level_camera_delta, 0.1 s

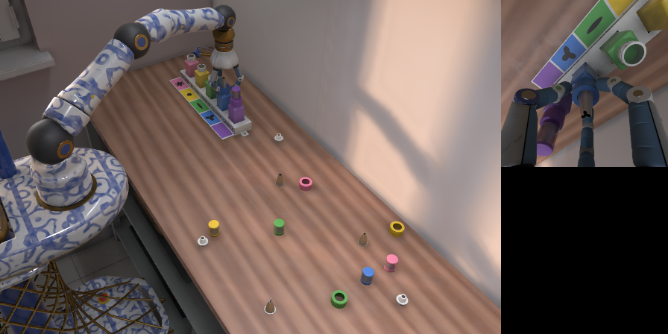R -80 995 1450, -1 100 0, 68 1 74, 41, tips 0 -29 146, 28 9 146, -20 18 146. Base. Camera 1110, 0 69 73, 100 -1 0

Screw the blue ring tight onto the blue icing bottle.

R500494500500500500502t500499500i499502500m497500500 B500500500
